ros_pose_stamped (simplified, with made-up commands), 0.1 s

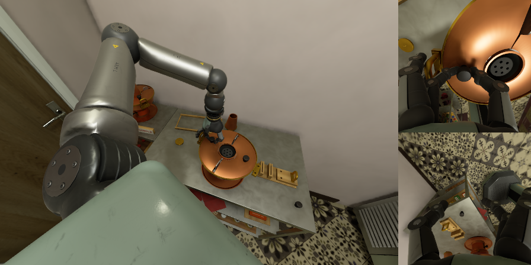R 507 -391 214, 0 0 -100, -100 6 0, 66, tips 0 -42 145, 23 103 129, 0 41 147, -23 102 130. L 458 284 204, 1 -3 -100, 12 -99 3, 15, tips 0 18 144, 23 -78 145, 0 -15 145, -23 -78 145. Base. Head 43 49. Camera 113 53 728, 48 45 -75, 68 -73 0
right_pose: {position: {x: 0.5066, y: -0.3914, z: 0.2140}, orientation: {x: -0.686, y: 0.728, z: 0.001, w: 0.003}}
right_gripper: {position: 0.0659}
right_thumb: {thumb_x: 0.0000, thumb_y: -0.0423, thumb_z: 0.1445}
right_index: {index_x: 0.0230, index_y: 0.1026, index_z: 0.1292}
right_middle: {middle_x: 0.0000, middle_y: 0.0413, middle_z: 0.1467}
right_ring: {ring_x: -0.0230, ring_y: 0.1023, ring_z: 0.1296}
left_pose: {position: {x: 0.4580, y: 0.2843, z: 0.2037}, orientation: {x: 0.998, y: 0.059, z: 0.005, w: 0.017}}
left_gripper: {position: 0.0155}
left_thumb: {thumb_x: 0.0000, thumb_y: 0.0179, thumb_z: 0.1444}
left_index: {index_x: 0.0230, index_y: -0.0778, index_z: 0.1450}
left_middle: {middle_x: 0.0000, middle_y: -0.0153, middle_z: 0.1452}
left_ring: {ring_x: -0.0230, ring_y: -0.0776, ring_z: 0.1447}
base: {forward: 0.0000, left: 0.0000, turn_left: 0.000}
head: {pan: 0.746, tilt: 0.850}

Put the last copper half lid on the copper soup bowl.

right_pose: {position: {x: 0.5067, y: -0.3915, z: 0.2139}, orientation: {x: -0.686, y: 0.728, z: 0.000, w: 0.003}}
right_gripper: {position: 0.0669}
right_thumb: {thumb_x: 0.0000, thumb_y: -0.0435, thumb_z: 0.1445}
right_index: {index_x: 0.0230, index_y: 0.1021, index_z: 0.1288}
right_middle: {middle_x: 0.0000, middle_y: 0.0425, middle_z: 0.1466}
right_ring: {ring_x: -0.0230, ring_y: 0.1022, ring_z: 0.1297}
left_pose: {position: {x: 0.4577, y: 0.2841, z: 0.2069}, orientation: {x: 0.998, y: 0.057, z: 0.001, w: 0.017}}
left_gripper: {position: 0.0009}
left_thumb: {thumb_x: 0.0000, thumb_y: -0.0009, thumb_z: 0.1364}
left_index: {index_x: 0.0230, index_y: -0.0779, index_z: 0.1449}
left_middle: {middle_x: 0.0000, middle_y: 0.0079, middle_z: 0.1352}
left_ring: {ring_x: -0.0230, ring_y: -0.0777, ring_z: 0.1446}
base: {forward: 0.0001, left: 0.0001, turn_left: 0.000}
